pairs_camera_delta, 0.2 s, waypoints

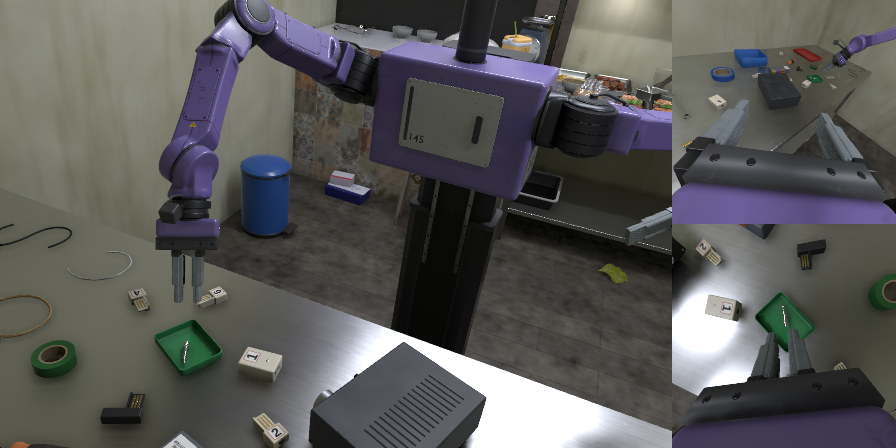R -240 114 876, -2 100 2, -99 -1 -14, 18. L 457 43 759, -93 34 -13, -31 -52 79, 94. Base. Camera 645, 7 -86 -51

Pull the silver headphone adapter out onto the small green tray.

R: position x=+5 y=-38 z=+7 rotation rx=-4.3 ry=-0.3 rz=-1.1 | L: position x=+0 y=+0 z=+0 rotation rx=+0.0 ry=+0.0 rz=-0.1
